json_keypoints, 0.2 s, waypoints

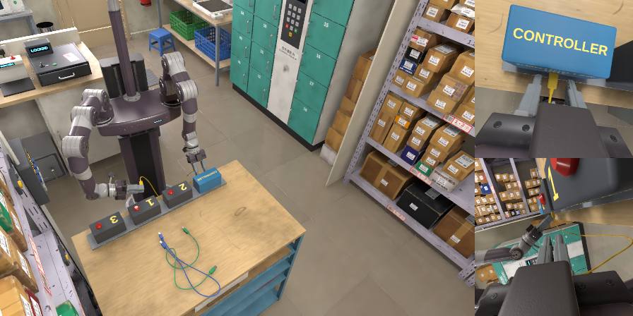R 389 -119 109, 14 96 -25, -4 -25 -97, 7. L 373 211 59, 51 6 -86, 12 -99 0, 40. Base. Camera 1492 -249 1358, -61 37 -70, 48 88 5
{"right": {"points": [372.3, -233.6, 139.4, 389.7, -115.4, 122.2, 388.6, -122.0, 96.3]}, "left": {"points": [312.1, 203.8, 162.4, 376.5, 181.6, 59.2, 369.0, 240.9, 59.1]}, "base": [0.0, 0.0, 0.000]}

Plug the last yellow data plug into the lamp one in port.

{"right": {"points": [371.5, -233.6, 139.7, 388.8, -116.1, 119.4, 388.0, -121.1, 99.9]}, "left": {"points": [296.1, 184.6, 193.1, 356.5, 156.2, 89.0, 352.3, 215.8, 87.4]}, "base": [0.3, 0.1, 0.000]}
